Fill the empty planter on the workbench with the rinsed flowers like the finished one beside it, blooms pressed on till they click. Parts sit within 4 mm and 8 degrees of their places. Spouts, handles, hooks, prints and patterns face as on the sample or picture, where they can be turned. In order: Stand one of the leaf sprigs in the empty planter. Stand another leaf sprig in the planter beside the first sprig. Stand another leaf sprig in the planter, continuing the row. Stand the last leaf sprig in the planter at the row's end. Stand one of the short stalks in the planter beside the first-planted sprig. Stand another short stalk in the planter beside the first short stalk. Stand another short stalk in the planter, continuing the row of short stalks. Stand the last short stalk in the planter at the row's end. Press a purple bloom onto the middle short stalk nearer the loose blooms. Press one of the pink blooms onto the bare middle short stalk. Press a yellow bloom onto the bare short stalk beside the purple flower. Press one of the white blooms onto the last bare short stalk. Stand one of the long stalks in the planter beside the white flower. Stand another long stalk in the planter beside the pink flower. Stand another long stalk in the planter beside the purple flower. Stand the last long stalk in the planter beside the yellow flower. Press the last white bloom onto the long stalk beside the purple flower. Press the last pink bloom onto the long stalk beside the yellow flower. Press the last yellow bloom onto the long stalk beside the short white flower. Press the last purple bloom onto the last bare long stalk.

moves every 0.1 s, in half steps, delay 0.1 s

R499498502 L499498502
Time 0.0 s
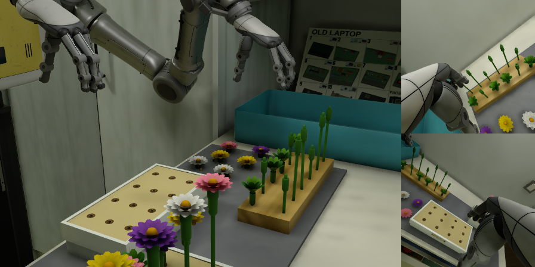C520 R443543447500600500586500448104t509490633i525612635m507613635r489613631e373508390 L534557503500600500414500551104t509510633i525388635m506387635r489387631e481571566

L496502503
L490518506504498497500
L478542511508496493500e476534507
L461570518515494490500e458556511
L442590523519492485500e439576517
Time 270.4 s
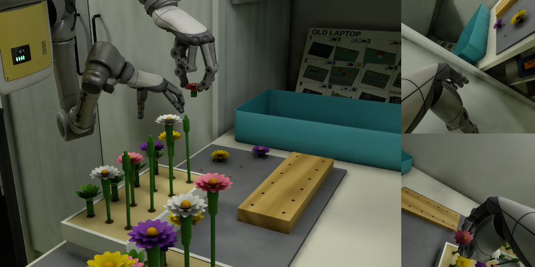C520 R497548464501600501576500436030t515526634i526570636m507572635r489546563e437497405 L470596569518592534402521495104t509510633i525388635m506387635r489387631e397614598

R481482451t500508499
R486494467t500507499
R490502481499502502500t500507498i499494498
R495504493t500507498
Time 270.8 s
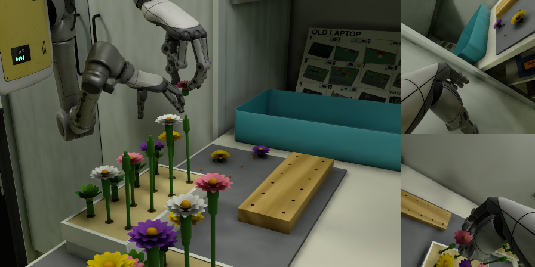C520 R494545454500600500575500434029t515526634i526570636m507572635r489546562e428494398 L470596569518592534402521495104t509510633i525388635m506387635r489387631e397614598

R498502499t500507498
R499500502498500499500t500508499
Rt500508499
Rt500508499
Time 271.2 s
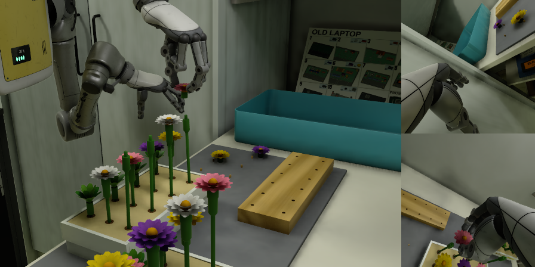C520 R494546453500600500575500434029t515526634i526569636m507572635r489546562e427495398 L470596569518592534402521495104t509510633i525388635m506387635r489387631e397614598

Rt500508499
Rt500507499
Rt500507499
R500498504t500507499
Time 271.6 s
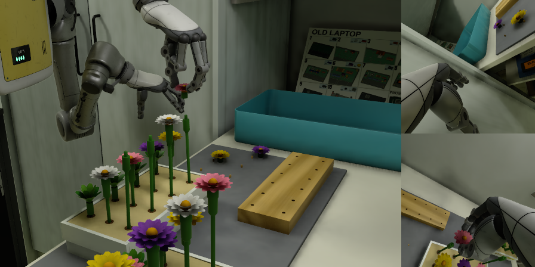C520 R494546453500600500575500434029t515526634i526569636m507572635r489546562e427495398 L470596569518592534402521495104t509510633i525388635m506387635r489387631e397614598

R499498506t500507499
Rt500508499
Rt500508498
Rt499508498
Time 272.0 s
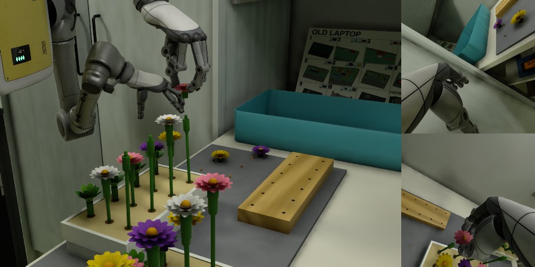C520 R494546454500600500575500434028t514526635i526569635m507572635r489546562e427495398 L470596569518592534402521495104t509510633i525388635m506387635r489387631e397614598

Rt499507498
R499508502t499507499
R500526500t499507499
R500536500t499507499
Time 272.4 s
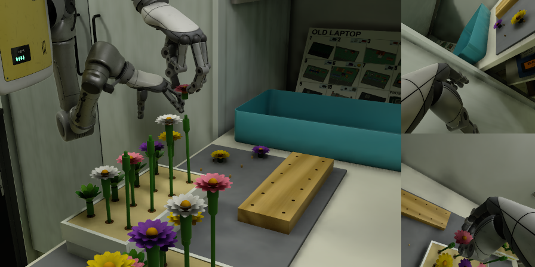C520 R494548454500600500575500434029t515526634i526569635m507572635r489546562e428495398 L470596569518592534402521495104t509510633i525388635m506387635r489387631e397614598

R500530500t499508499i499495499
R499518502t499508498
R498510504t499508498
R496506503t499508498
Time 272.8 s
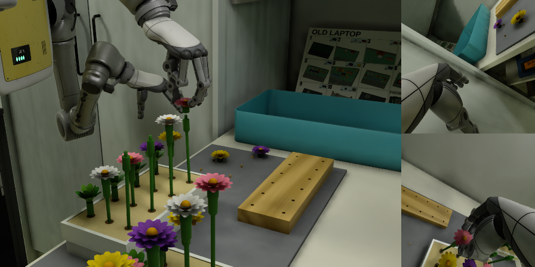C520 R494553454500600500575500434030t514525635i526570636m507572635r489546562e428498398 L470596569518592534402521495104t509510633i525388635m506387635r489387631e397614598

Rt499508498
R497504501t499509498
R499506502t500509498
R499506502t500510498i500494498
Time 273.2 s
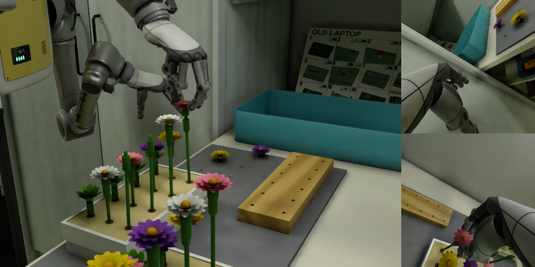C520 R494555454500600500575500434033t514523634i526571636m507573636r489546562e428499398 L470596569518592534402521495104t509510633i525388635m506387635r489387631e397614598

Rt500510498m500498499
Rt500511498
Rt500511498
R498498504t500511498
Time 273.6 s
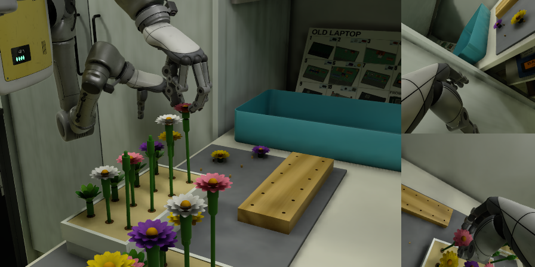C520 R494556453500600500575500434035t514522634i527572636m507574636r489546562e428499398 L470596569518592534402521495104t509510633i525388635m506387635r489387631e397614598

R500498500t501517497i498490498m500495499r500500501
R502500496t502524495i497486497m500492498
R504500493t502525494i497486496r500500499
R504500493t502524494i497485495m499491497
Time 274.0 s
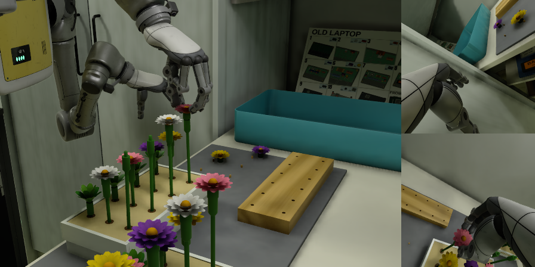C520 R494556453500600500575500434034t514523634i526573636m507573636r489546562e428499397 L470596569518592534402521495104t509510633i525388635m506387635r489387631e397614598

R503504495t502524494r499501498
R500508500t502524494
R499512502t502524494m500492497
R499516502t502524494
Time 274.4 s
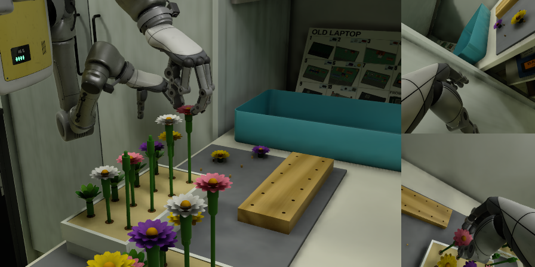C520 R495556452500600500575500434034t514523634i526573636m506573636r489547560e427500397 L470596569518592534402521495104t509510633i525388635m506387635r489387631e397614598

R497520501t502524494
R497524501t502524494
R498528499t502525494i498486496m500490496 L500500500
R498532499t502525494i498486497
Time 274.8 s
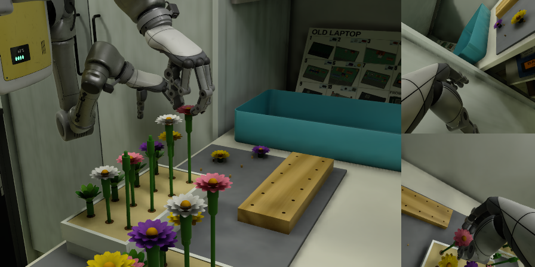C520 R495557452501600500575500434034t514522634i526572635m506572635r488547560e428500397 L470596569518592534402521495104t509510633i525388635m506387635r489387631e397613598

R496536498t503525494m500491497
R496536498t503525494
R499500497499500502500t503525495
Rt503526495
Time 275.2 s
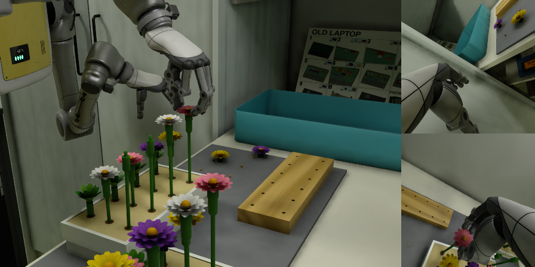C520 R495557452500600500575500434034t514522634i526572636m507572635r488547560e428500397 L470596569518592534402521495104t509510633i525388635m506387635r489387631e397614598

Rt502525495
Rt502524494
Rt502525494
Rt502524494
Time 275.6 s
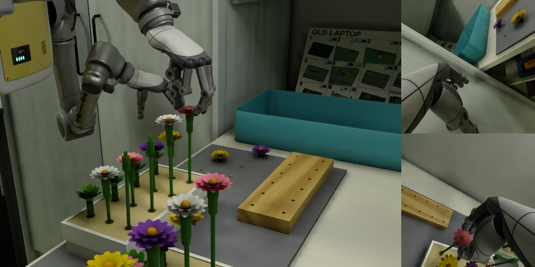C520 R496557452500600500575500434034t514522634i526572636m507572635r488547560e428500397 L470596569518592534402521495104t509510633i525388635m506387635r489387631e397614598

Rt502524494m500490496
R495504502t502524494
R495500502t502524494
R495498502500500500500t501515498i499491498m500494498
Rt500502500i500499500m500499500
